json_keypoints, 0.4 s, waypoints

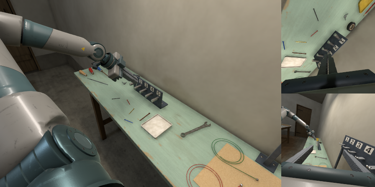R 487 -108 340, 31 95 -11, 95 -29 12, 128. L 490 607 141, 67 -12 -73, 54 75 38, 4. Camera 107 70 538, 50 64 -59, 79 -62 0
{"right": {"points": [449.8, -221.4, 353.5, 416.4, -86.2, 331.5, 556.7, -129.6, 349.2]}, "left": {"points": [409.1, 621.2, 229.0, 496.6, 616.4, 146.1, 483.4, 598.2, 136.8]}}

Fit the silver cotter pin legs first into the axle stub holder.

{"right": {"points": [449.9, -221.2, 353.2, 416.8, -85.9, 331.3, 557.1, -129.6, 349.0]}, "left": {"points": [419.5, 636.8, 204.0, 510.0, 610.1, 129.2, 501.8, 591.9, 128.4]}}
